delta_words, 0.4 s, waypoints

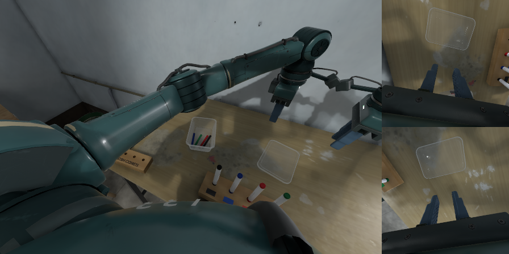R 412 309 248, -5 100 4, 64 0 77, 28. L 281 307 355, 6 100 -4, -63 1 -78, 32. Base. Camera 496, 0 72 70, 100 0 0

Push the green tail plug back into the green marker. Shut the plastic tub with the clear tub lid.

R right 1 down 38 close 28 L right 1 down 39 near 1 close 32 B501500500
